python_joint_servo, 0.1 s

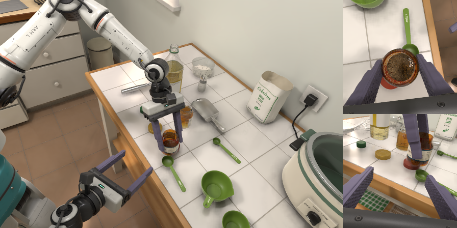R joints 85 7 -113 101 -15 -27 -75, 432 249 70, 34 89 -29, 93 -36 0, 100. L joints -36 133 11 95 -35 41 -45, 526 349 79, 28 -28 -92, -72 -69 -1, 64. Torso joints 386. Camera 577 -125 721, -8 69 -72, 98 20 7
right.servo_j([1.486, 0.115, -1.971, 1.759, -0.267, -0.466, -1.305])
right.gripper.move(0.100)
left.servo_j([-0.624, 2.326, 0.193, 1.658, -0.611, 0.713, -0.788])
left.gripper.move(0.064)
torso.move(0.386)

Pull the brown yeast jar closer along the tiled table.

right.servo_j([1.486, 0.114, -1.972, 1.757, -0.266, -0.465, -1.304])
left.servo_j([-0.498, 2.279, 0.067, 1.828, -0.681, 0.647, -0.745])
left.gripper.move(0.054)
